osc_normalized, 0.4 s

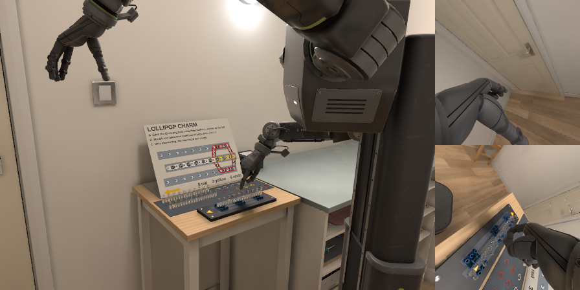R 194 -371 81, 6 -29 -96, 77 63 -14, 0, tips 27 66 80, 24 92 102, 5 34 54, -8 32 49, -19 31 46. L 568 71 461, 0 0 -100, -100 0 0, 81, tips 13 10 103, 18 -89 104, 3 -89 105, -11 -90 102, -24 -88 86. Base. Camera 238 682 466, 7 -97 -23, -100 -8 1

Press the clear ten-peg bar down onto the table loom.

[-0.159, 0.027, -0.063, 0.000, 0.000, 0.000, 1.00, 0.000, 0.000, 0.000, 0.000, 0.000, 0.000, 0.000, 0.000, 0.000, 0.000, 0.000, 0.000, 0.000, 0.000, 0.000, 0.000, 0.000, 0.000, 0.000, 0.000, 0.000, -1.00, 0.000, 0.000, 0.000, 0.000, 0.000, 0.000, 0.000, 0.000, 0.000, 0.000, 0.000, 0.000, 0.000, 0.000, 0.000, 0.000, 0.000, 0.000]
